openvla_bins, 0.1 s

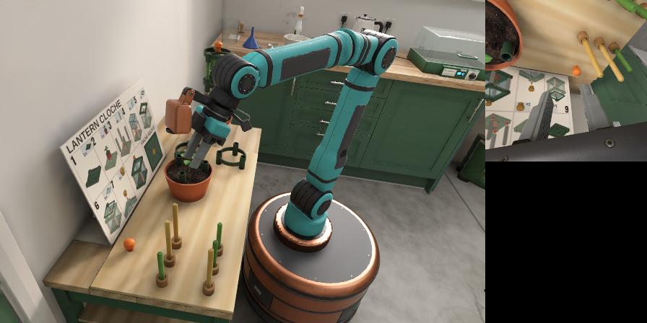R -125 -7 754, -49 83 27, 47 51 -72, 36. Camera 675, 10 -81 -58

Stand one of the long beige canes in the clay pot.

128 141 121 126 115 130 82
